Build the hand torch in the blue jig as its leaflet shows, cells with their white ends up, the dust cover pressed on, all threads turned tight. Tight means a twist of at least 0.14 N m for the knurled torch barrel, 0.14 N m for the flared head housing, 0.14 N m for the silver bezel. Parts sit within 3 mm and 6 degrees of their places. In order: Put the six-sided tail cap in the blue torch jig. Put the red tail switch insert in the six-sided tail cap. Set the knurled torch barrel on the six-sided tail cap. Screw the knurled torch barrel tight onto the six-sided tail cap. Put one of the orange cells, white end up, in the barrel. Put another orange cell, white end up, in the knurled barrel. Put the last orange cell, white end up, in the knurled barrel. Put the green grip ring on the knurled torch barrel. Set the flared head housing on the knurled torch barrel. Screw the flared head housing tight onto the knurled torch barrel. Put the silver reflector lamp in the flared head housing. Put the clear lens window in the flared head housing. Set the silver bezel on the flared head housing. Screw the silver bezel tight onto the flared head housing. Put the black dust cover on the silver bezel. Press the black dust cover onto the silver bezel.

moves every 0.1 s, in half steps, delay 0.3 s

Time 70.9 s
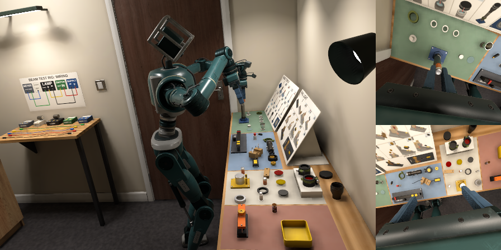C519 R545591571527596496487500401110e493572517 L574636735501600500495500400015e508575771

L494506500
L497506500
L499508502
L500508500
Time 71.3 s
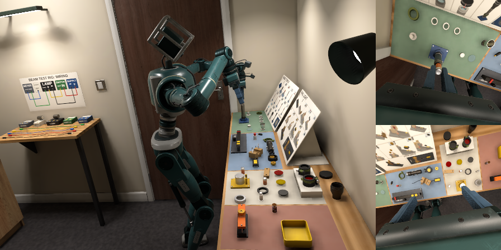C519 R545591571527596496487500401110e493572517 L572637735501600500495500400015e506575772

L500508500
L500508500
L500510500
L500510500
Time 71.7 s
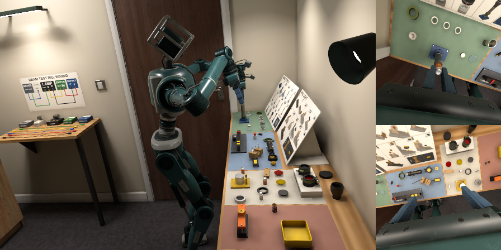C519 R545591571527596496486500401110e493572517 L572638735501600500495500400015e506576772

L500508500
L500506500
L500508500
L500508500
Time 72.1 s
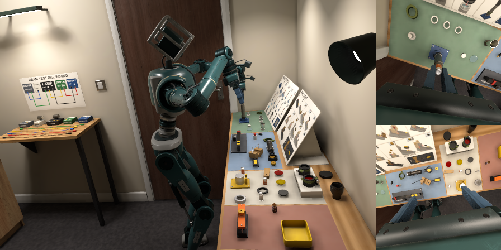C519 R545591571527596496486500401110e493572517 L572640735500600500495500400015e506577772

L500508500
L500508500
L500510500
hold
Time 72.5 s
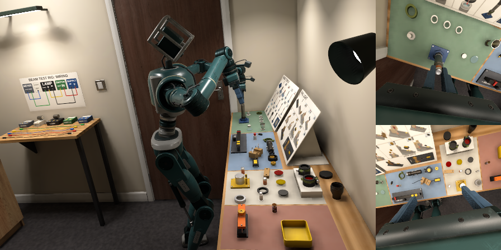C519 R545591571527596496486500401110e493572517 L572642735501600500495500400015e506577772

hold
hold
L500500500500500500512
hold
